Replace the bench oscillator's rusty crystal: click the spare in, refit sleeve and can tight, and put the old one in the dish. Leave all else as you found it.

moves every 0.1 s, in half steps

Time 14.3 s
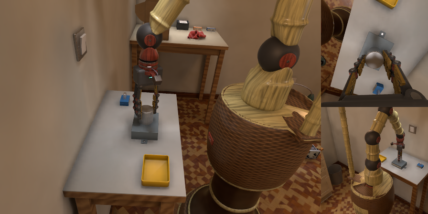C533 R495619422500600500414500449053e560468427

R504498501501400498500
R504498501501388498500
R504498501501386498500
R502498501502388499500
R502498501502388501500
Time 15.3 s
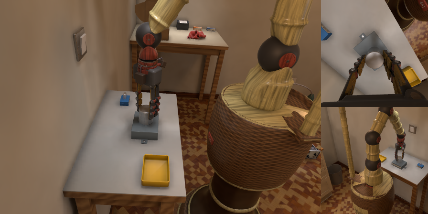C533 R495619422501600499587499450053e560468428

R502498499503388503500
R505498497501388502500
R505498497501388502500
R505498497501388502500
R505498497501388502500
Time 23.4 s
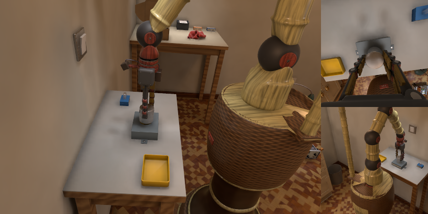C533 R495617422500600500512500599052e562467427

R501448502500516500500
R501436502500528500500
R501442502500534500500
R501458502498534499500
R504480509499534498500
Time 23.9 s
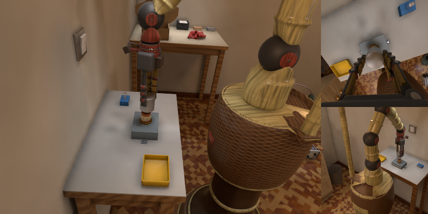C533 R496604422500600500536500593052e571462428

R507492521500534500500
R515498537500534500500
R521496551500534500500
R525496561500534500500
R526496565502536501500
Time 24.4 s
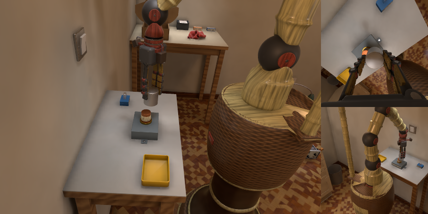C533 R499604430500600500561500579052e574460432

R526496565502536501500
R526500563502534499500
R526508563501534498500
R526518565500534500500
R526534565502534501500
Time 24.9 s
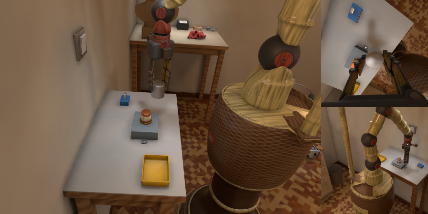C533 R506606449500600499586500552052e577460437

R526548563502534501500
R524564558502534501500
R520572549502534499500
R513568535502536499500
R511558522502536501500
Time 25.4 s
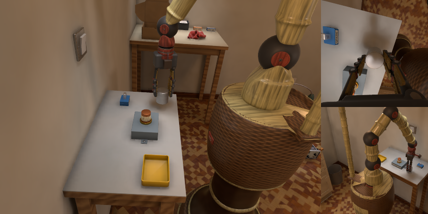C533 R511623463501600500598499521052e566467445

R508540508502534501500
R504522501501530502500
R502510499501520502500
R502506499500508500516
R501500498
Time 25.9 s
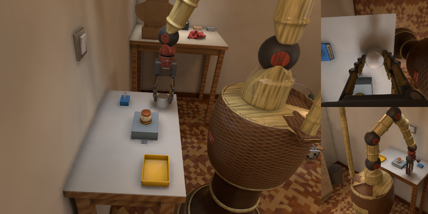C533 R512630464500600500600500499052e562470447

hold
hold
hold
hold
hold
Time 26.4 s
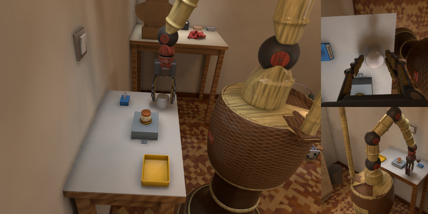C533 R512630464500600500600500499069e562470447

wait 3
R502498499
hold
hold
R502496499
hold
R501494498
R500486500
R502476501
R504460499
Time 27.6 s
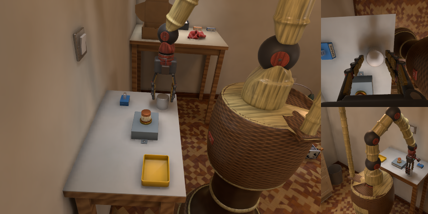C533 R512627464500600500600500499069e564469446

R504446499
R502434499
R501430496500500500484
R495444486
R489466470
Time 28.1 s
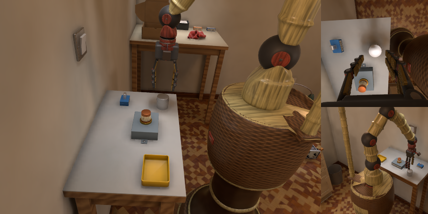C533 R511611462500600501600500499069e575462442

R481486449
R474494429
R469498415
R467498408
R467498406
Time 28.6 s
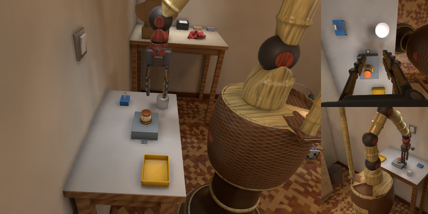C533 R503611441501600502600499499053e572462435

R467498408
R469498415
R474500427
R483508450
R491522471
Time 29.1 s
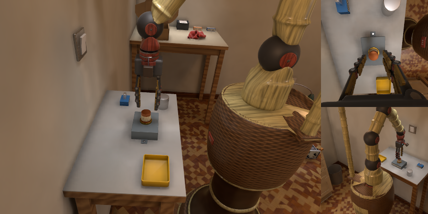C533 R496612422500600502600500499053e566464428

R495538488
R500550500
R501540502
R501522502
hold
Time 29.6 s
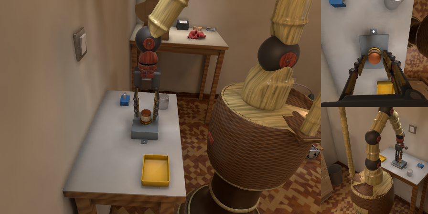C533 R495622421500600501600500499053e558469427

hold
hold
R501498502
hold
hold
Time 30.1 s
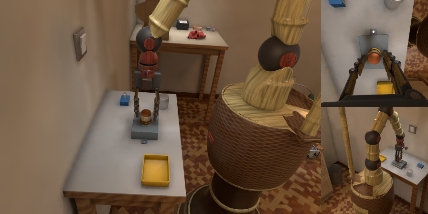C533 R495622421500600501600500499053e558469427

hold
R501498504
hold
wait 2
R504496501500500500481
hold
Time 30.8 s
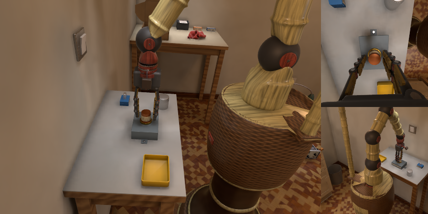C533 R495622422500600501600500499053e558469427

hold
hold
hold
hold
hold
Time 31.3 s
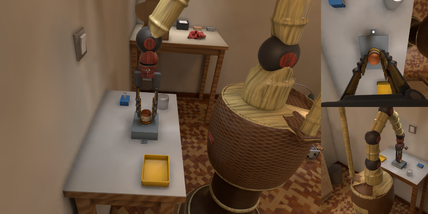C533 R495622422500600501600500499036e558469427

hold
R501490502498500499496
R501478502
R502458501
R504440501
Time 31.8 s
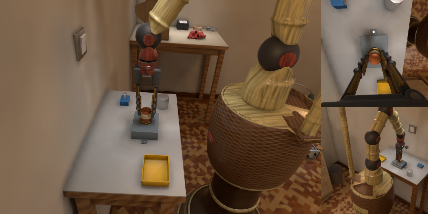C533 R495618422500600500600500499036e561467427

R504436501
R501450502
R500472508500500500500
R494486521
R491498539
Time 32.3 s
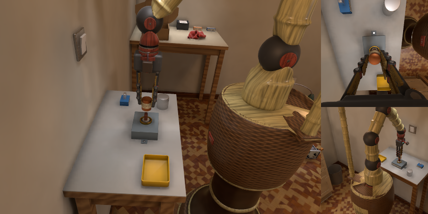C533 R495608423500600500600500499036e568463429

R488510559
R485524577
R483538585
R484552583
R485564577
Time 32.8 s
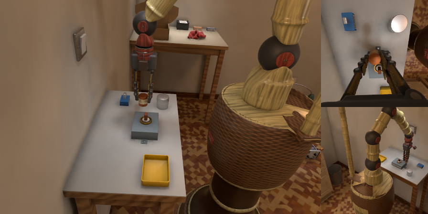C533 R490617442501600499600499499036e559468436

R488566559
R493558540
R499542520
R502528507
R502514499
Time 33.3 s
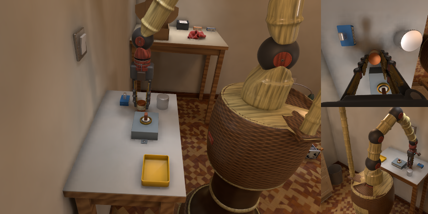C533 R489631452500600499600500499036e548476442

R501506498
R501502498500500500514
hold
hold
hold
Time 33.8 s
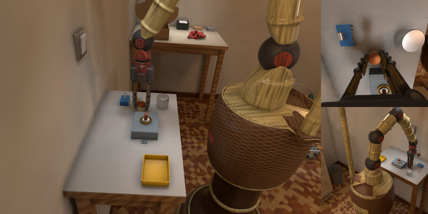C533 R488632452500600500600500499036e547477442

hold
hold
hold
hold
hold
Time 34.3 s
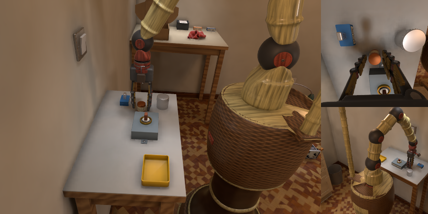C533 R488633452500600500600500499050e547477442

hold
hold
hold
R502496499
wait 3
R502486501
R502474501
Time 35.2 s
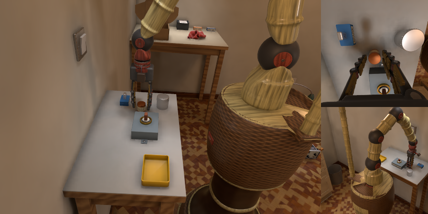C533 R488631452500600500600500499050e548476442

R502458499
R503444497502498501482
R506432487
R509430473500500500500
R513444454
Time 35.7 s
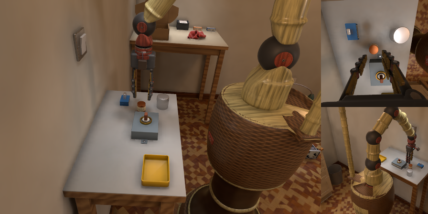C533 R489615448499600501600501500045e558469439

R516466434
R519486420
R521494416
R521498423
R518498434
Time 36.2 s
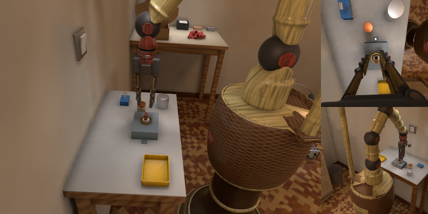C533 R494613427500600501600500500032e564465430

R513508454
R509522473
R505538489
R502546499
R501538502
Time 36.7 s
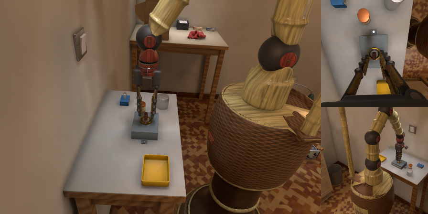C533 R495622421500600501600500500032e560468427

R501522502
R501506502
hold
hold
hold
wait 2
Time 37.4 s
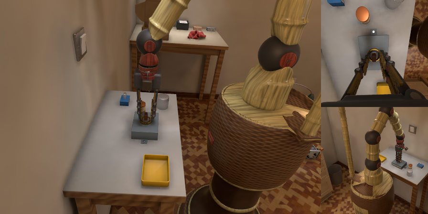C533 R495624422500600500600500500032e557470427

R501496502
R501496504
hold
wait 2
R502498501500500500468
hold
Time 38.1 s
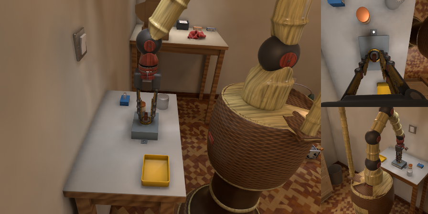C533 R495624422500600501600500500032e557470427

hold
hold
hold
hold
hold
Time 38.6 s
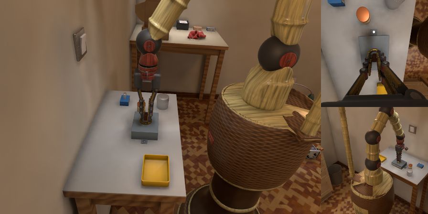C533 R495624422500600501600500500012e557470427

hold
hold
hold
hold
hold
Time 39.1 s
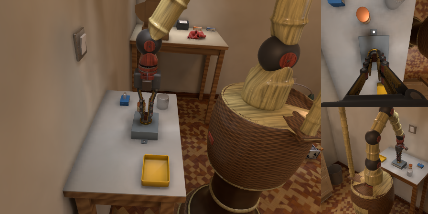C533 R495624422500600501600500500011e557470427

R501494502
R503488503
R503484503
R503478503
R503474503
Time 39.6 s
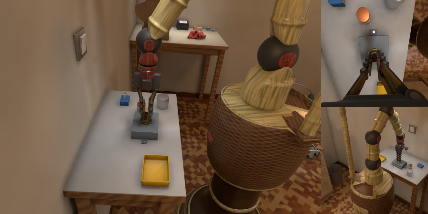C533 R495623422500600501600500500011e558469427

R503474503
R502484501
R498478499
R500478494
R507488481
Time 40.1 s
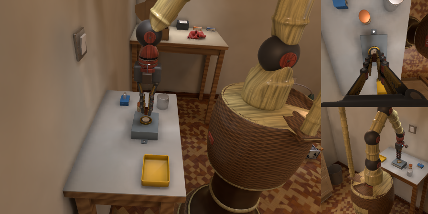C533 R495617421500600501600500500011e562467427

R511496458
R516496432498500499500
R521496415
R524498405
R523498399
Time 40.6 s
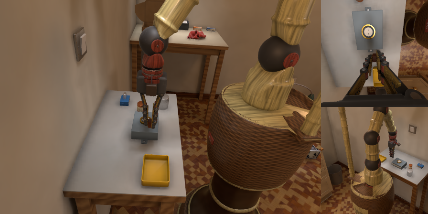C533 R500617400500600501600500500011e564467420

R523496399
R523496399
R525496399
R524502405
R521512415
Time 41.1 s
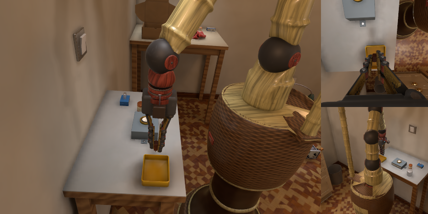C533 R506618373500600501600500500011e565468408

R516520434
R510524457
R506520479
R503508495
hold
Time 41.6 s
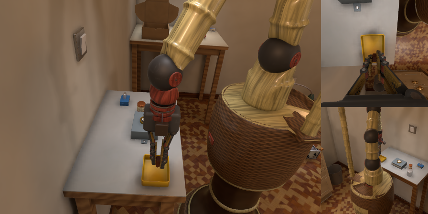C533 R507623364500600500600500500011e562472401

hold
hold
R499510502499500504500
R497522503500500508500
R498534506499500510500
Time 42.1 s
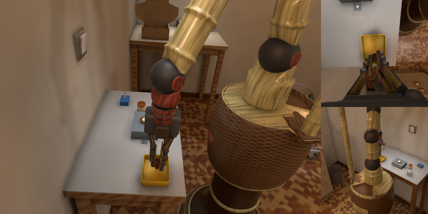C533 R507626364497600500600503500011e562473400

R498538506499500510500
R498532506499500510500
R499518504499500510500
R499506502
R501502502501500502519
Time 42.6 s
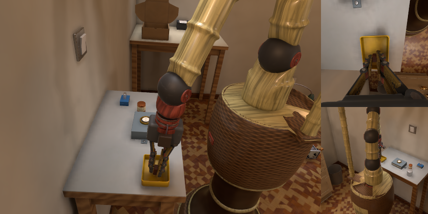C533 R506633365490599500599510500011e560476398

R501500502
hold
hold
hold
hold
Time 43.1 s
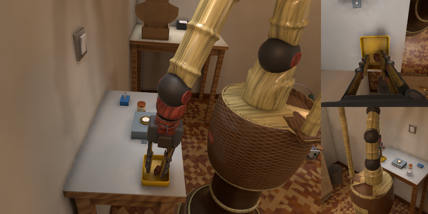C533 R506634365489599501599511500030e560476398

hold
hold
R501484502499502489500
R503468503499502479500
R501450502498500483500
R501438504500500494504
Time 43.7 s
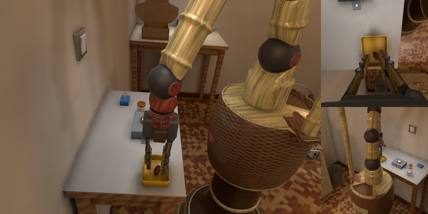C533 R506628365499600500600501499030e559474400

R500442516
R494460531500500500500
R482480553
R472492573
R470498589
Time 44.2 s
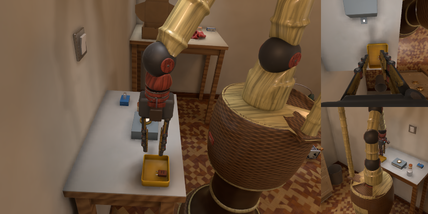C533 R502619376500600500600500499034e562469408

R468498595
R468498595
R466496594
R466496596
R466496596
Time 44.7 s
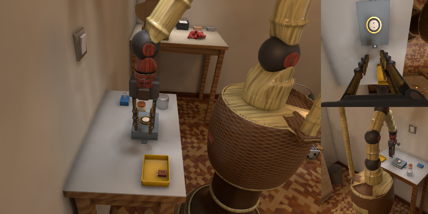C533 R493619401500600499600500499034e558469419

R468498597
R468498597
R466498596
R466496596
R467498599
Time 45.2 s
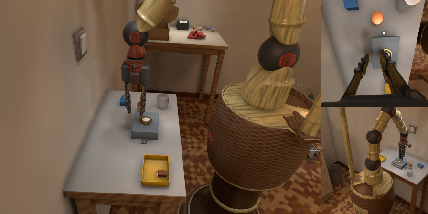C533 R485619424500600499600500499034e553471430

R467498599
R468498597
R466496596
R466496594
R467498593
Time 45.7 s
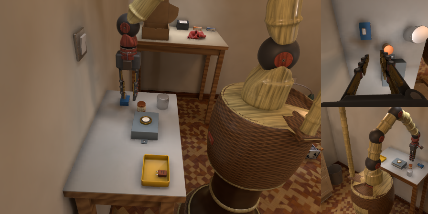C533 R474619452500600499600500499034e547475441

R469498585
R474498574
R482500553504500501500
R490502530
R499502512
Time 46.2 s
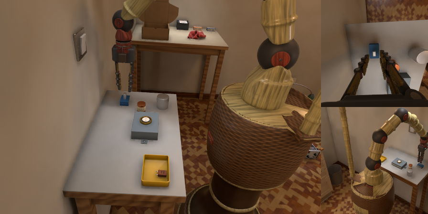C533 R468620469500600499600500499034e542479449

hold
hold
hold
hold
hold
R501496496
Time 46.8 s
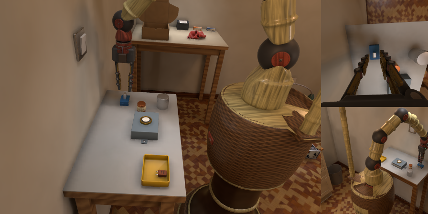C533 R468620470500600500600500499034e542479449

hold
R503496497
hold
hold
hold
R501508498
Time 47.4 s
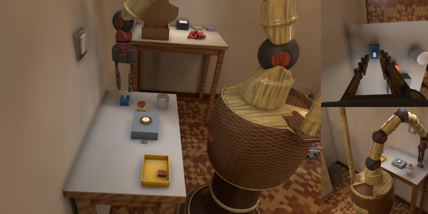C533 R468620469500600500600500499034e542479449

R501522498
R502534499
R502538499500500500488
R502528499
R502514499
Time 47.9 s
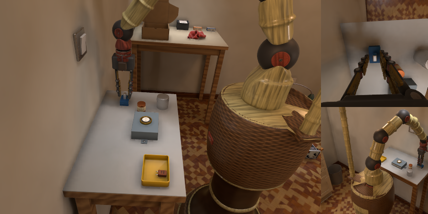C533 R468629469500600500600500499034e538483450

R504504499
hold
hold
R501496498500500500477
hold
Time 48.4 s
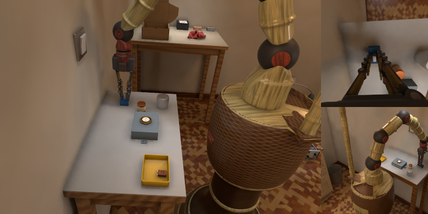C533 R468630469500600500600500499019e538484450

hold
hold
hold
hold
hold
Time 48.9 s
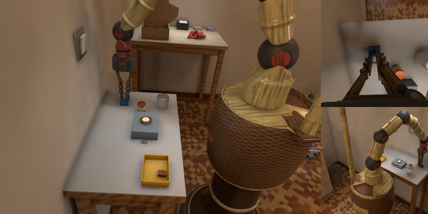C533 R468630469500600500600500499011e537484450

hold
hold
hold
R502492499
R502484499
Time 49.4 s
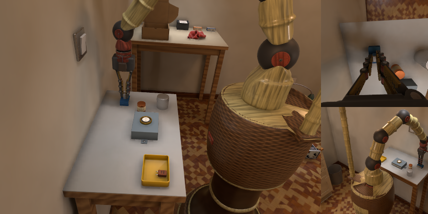C533 R468629469500600500600500499011e538484450

R502474499
R505464497
R510452486
R516446473
R528456452
